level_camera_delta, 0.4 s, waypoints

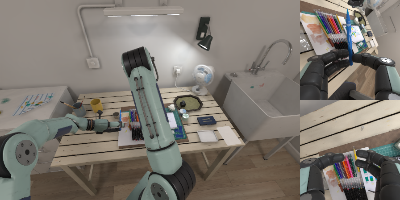R -46 707 802, -7 96 26, 97 13 -22, 28, tips 0 -26 159, 15 24 160, -15 25 160. L -175 688 511, 73 57 37, 68 -68 -29, 4, tips 0 15 158, 15 -11 160, -15 -11 159. Camera 839, 0 67 74, 100 0 0

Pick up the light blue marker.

R537537556486500496501i500500500m500500500 L492501509535527517496t500485491i500513493m500512493
